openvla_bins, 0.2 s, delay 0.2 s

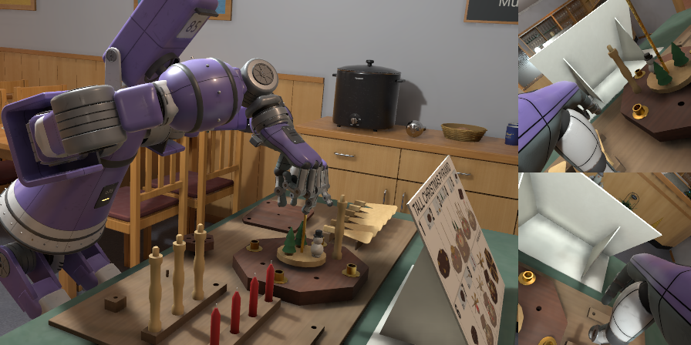R 62 54 939, -11 96 24, 81 23 -54, 19, tips 15 23 125, 15 70 125, 6 44 74, -10 40 66. L 125 70 1280, 11 99 5, -66 3 75, 72, tips 15 12 123, 15 -106 124, 6 -44 74, -10 -40 66. Base. Camera 485, 6 -97 -25

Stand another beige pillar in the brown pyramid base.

90 124 120 129 120 123 50 128 128 128 128 128 128 128 128 128 128 128 128 128 128 128 128 128 128 191 128 128 128 128 128 128 128 128 128 128 128 128 128 128 128
